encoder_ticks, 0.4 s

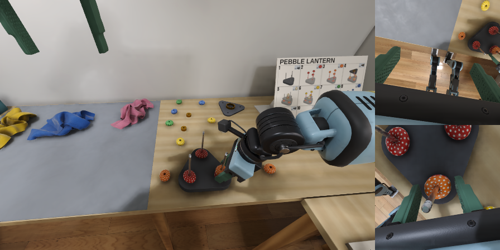R joints 138 47 -110 126 -94 56 20, 460 -126 60, 19 32 -93, 86 -51 0, 52. L joints 161 28 -91 73 -62 115 -129, 515 185 388, 0 0 -100, 0 -100 0, 110. Torso joints 314. Base. Head -4 41. Camera 227 -5 443, 76 -5 -65, -6 -100 0
3623,2584,793,3478,973,2686,2275,52,3874,2368,1018,2881,1348,3354,585,110,314,0,0,2048,2006,2509

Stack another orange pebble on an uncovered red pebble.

3632,2593,802,3479,995,2694,2253,52,3874,2368,1018,2882,1348,3354,586,110,314,0,0,2048,2006,2509
